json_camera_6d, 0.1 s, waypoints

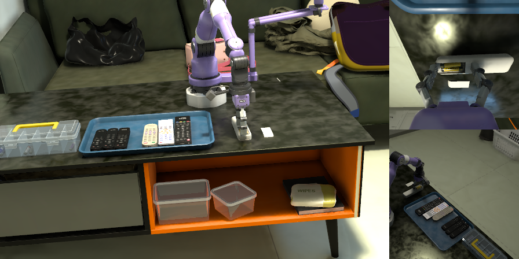R 145 -5 1662, 6 92 38, -8 -38 92, 68. Camera 675, -6 -92 -39
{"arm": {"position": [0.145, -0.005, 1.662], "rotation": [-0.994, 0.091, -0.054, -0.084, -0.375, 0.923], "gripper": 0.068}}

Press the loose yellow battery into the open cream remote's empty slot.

{"arm": {"position": [0.145, 0.000, 1.665], "rotation": [-0.994, 0.092, -0.051, -0.082, -0.370, 0.926], "gripper": 0.046}}
